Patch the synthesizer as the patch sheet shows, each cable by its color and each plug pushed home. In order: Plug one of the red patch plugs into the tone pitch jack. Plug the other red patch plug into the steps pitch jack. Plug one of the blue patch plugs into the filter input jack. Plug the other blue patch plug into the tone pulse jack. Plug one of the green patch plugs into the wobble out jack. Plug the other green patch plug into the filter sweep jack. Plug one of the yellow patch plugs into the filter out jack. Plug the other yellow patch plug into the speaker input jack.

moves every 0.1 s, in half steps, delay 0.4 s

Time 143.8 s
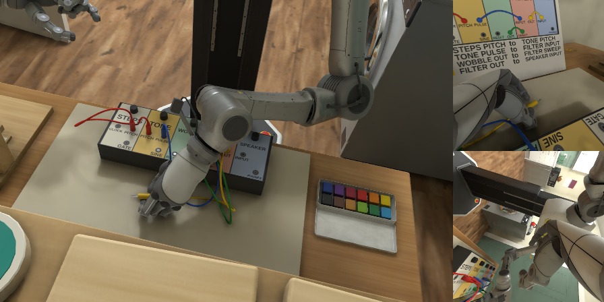C551 R440622422585535460543499590039t513513628i516589630m506547580r489544572e363612499 L477674358449585512523500597008t517467622i519432624m507453580r489457571e582653423

L499496504508480493500
L500494507509474491500
L500494507509474494500
L499498504505482496500
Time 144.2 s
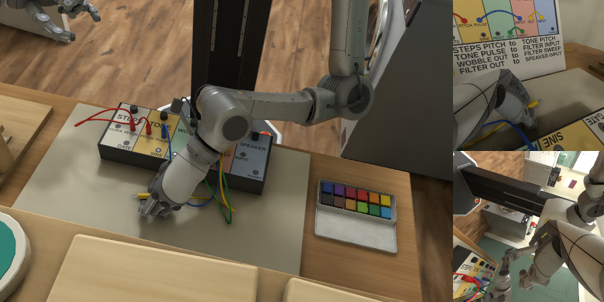C551 R440622422585535460543499591039t513513628i516589630m506547580r489544572e363612499 L477674358449585512523500597009t517467622i519432624m507453580r489457571e582653423

L500502503502490497500t500498500i500503500
Lt501495500i500506500
L502500501
Lt501495500i501506500
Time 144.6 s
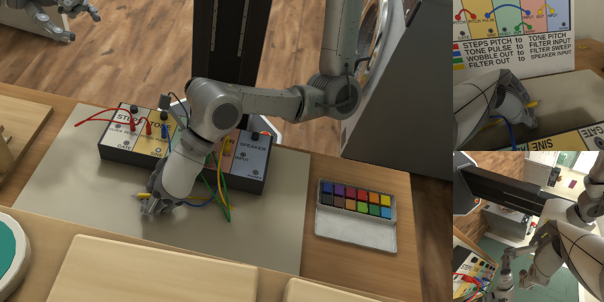C551 R440623422585535460543499591039t513513628i516589630m506547580r489544572e363612499 L477673359451587509505492600009t517467622i519432624m507453580r489457571e574656425

L502498501t501495500i501506500
Lt501495500i501506499
Lt500498499i500503498
Lt501494497i501507496m500500498r500500498
